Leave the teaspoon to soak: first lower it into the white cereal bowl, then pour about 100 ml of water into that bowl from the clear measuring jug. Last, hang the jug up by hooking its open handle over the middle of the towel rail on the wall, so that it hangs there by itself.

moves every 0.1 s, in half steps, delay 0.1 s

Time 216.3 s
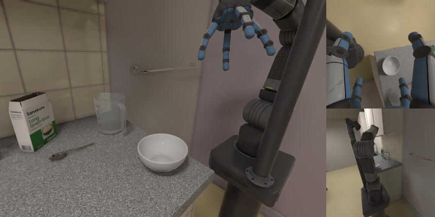C521 R546501357507587450401512508150t500414647i586500647m500586647r414500647e624480410

hold
R496504499500502500500t500506500i494500500m500494500r506500500
R487510500502506499500t500512500i489500500m500489500r511500500
R471520501503512497500t500511500i489500500m500489500r511500500
R456530501506518494500t500509499i490500499m500490499r510500499
R437546499508524493500t500506500i489500500m500489500r511500500
R419558496510532493500t500505500i489500500m500489500r511500500
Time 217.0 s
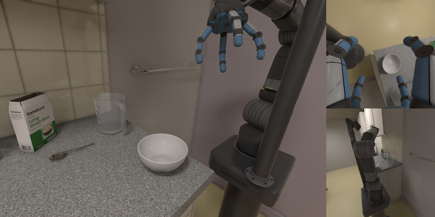C521 R540505357505588452403515517128t500428647i571500647m500571647r429500647e620479408

R405566497512538492500t500505500i488500500m500488500r512500500
R400568494512540490500t500507500i489500500m500489500r511500500
R399570492510540493500t500508500i489500500m500489500r511500500
R396570489510542493500t500508500i488500500m500488500r512500500
R396568489509542495500t500508500i488500500m500488500r512500500
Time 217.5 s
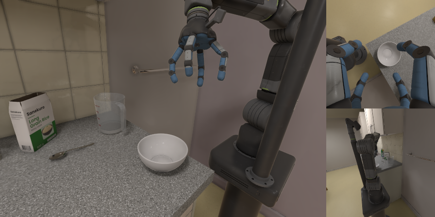C521 R517521356498592460414519547101t500438647i555500647m500555647r445500647e605478401

R394568490509542495500t500509500i488500500m500488500r512500500
R395566493508542498500t500509500i488500500m500488500r512500500
R391566495508542498500t500510500i488500500m500488500r512500500
R391562499508542498500t500512500i487500500m500487500r513500500
R389562502506542498500t500512500i487500500m500487500r513500500
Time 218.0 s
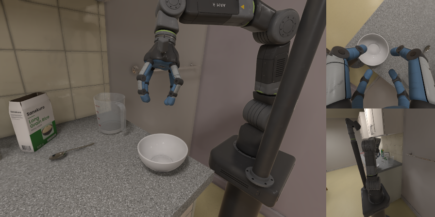C521 R492537355490594469435518574070t500452647i537500647m500537647r463500647e585481395

R389558506504540499500t500512500i487500500m500487500r513500500
R388556512504540499500t500513500i494500500m500494500r506500500e416540460
R387552519504540501500t500513500i494500500m500494500r506500500e417550449
R387550521504538501500t500513500i496500500m500496500r504500500e419558442
R390546529503536501500t500503498i492500497m500492497r508500497e419568448
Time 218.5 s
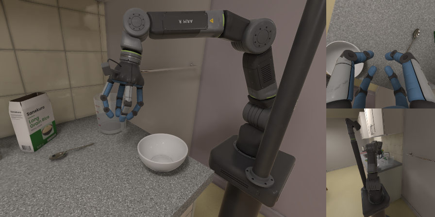C521 R465550358483596477464516592036t500472647i524500647m500524647r476500647e564492385

R393542532501536502500t500511495i480500491m500480491r520500491e417578455
R403536533501532504500t500502499i497500499m500497499r503500499e424578465
R417530529501526504500t500509497i491500496m500491496r509500496e433576479
R438522524501518504500t500513495i486500492m500486492r514500492
R459514517501512502500t500497502i507500503m500507503r493500503
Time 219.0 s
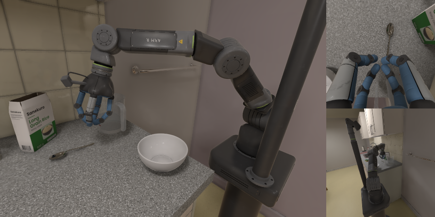C521 R441560365476596484489514598008t500485642i509500641m500509641r491500641e546510378

R478508509t500494504i512500505m500512505r488500505
R489504504500504500500
hold
R500500500
hold
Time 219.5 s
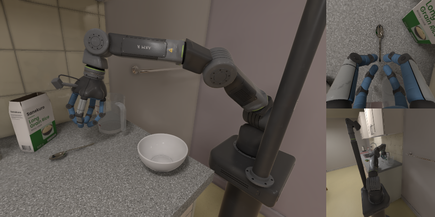C521 R438561366476596485492514599025t500479646i520500646m500520646r480500646e544513379

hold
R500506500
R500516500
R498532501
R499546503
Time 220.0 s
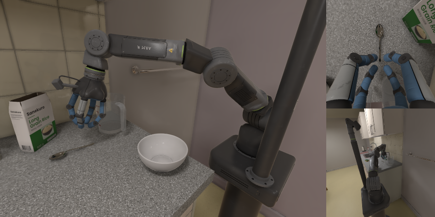C521 R438562367476596485492514599026t500479646i520500646m500521646r480500646e544513379

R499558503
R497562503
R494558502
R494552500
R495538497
